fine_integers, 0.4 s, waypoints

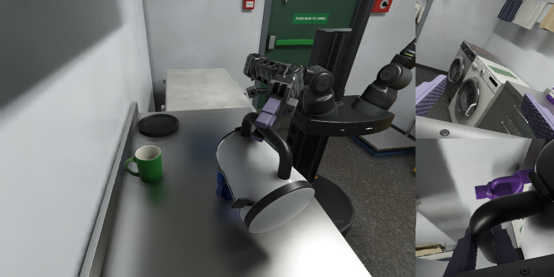R 621 -679 286, 80 -60 -9, -14 -3 -99, 23. L 522 212 183, 86 -50 -7, -46 -84 28, 110. Camera 998 -845 513, -83 13 -53, 15 99 1
62105,-67884,28559,-9831,17334,-16626,2286,52154,21235,18329,19605,-2352,16907,11000

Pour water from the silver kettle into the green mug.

61934,-67926,28871,-9545,17160,-16681,0,52126,21273,18326,19587,-2345,16916,11000
